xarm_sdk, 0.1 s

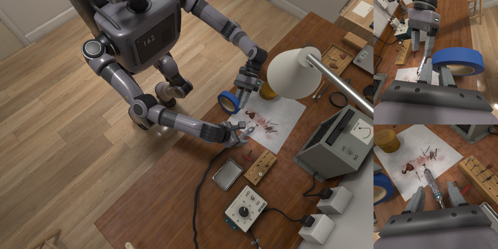R 690 -52 56, 36 63 -69, 90 -44 8, 56. L 601 33 104, 30 -76 -57, -89 0 -47, 21. Camera 738 -443 913, -27 29 -92, 72 69 1
right.set_servo_cartesian([690.1, -51.7, 56.5, 173.7, -46.1, 68.6])
right.set_gripper_position(510)
left.set_servo_cartesian([601.2, 33.4, 104.4, -140.8, -42.5, -118.6])
left.set_gripper_position(188)

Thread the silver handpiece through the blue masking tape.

right.set_servo_cartesian([690.1, -51.6, 55.5, 173.5, -46.1, 68.7])
right.set_gripper_position(456)
left.set_servo_cartesian([601.1, 33.4, 104.6, -140.9, -42.6, -118.6])
left.set_gripper_position(109)
